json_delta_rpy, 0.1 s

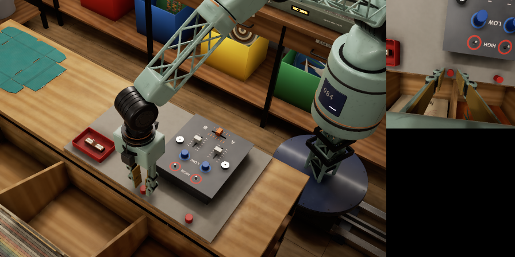R 986 63 52, 0 0 -100, -43 90 0, 40. Base. Camera 1253 761 1154, -35 -56 -75, -87 49 4

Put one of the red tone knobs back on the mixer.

{"arm": {"position": {"x": 0.3, "y": -0.3, "z": -2.9}}}
